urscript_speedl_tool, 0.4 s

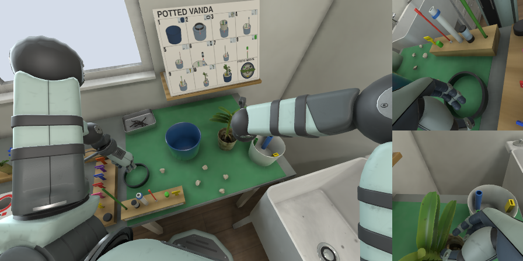R 162 482 406, -35 63 69, 89 45 4, 16, tips 12 20 104, 13 59 105, 5 37 62, -8 34 55. L -289 588 276, -24 97 5, -94 -24 23, 22, tips 13 -22 104, 20 -56 105, 5 -57 105, -8 -34 55. Base. Head 15 51. Camera 1445, 0 78 62, 100 0 0

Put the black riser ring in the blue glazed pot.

speedl(in_tool([0.001, -0.001, 0.000, 0.00, 0.00, 0.00]), a=5) # right
rq_move(205) # right
set_thumb([0.000, 0.000, 0.000]) # right
set_index([0.000, 0.000, 0.000]) # right
set_middle([0.000, 0.000, 0.000]) # right
set_ring([0.000, 0.000, 0.000]) # right
speedl(in_tool([-0.001, -0.001, 0.006, 0.00, 0.00, 0.00]), a=5) # left
rq_move(184) # left
set_thumb([0.000, 0.000, 0.000]) # left
set_index([0.000, 0.000, 0.000]) # left
set_middle([0.000, 0.000, 0.000]) # left
set_ring([0.000, 0.000, 0.000]) # left
set_base([0.000, 0.000, 0.000])
set_head([0.00, 0.00])
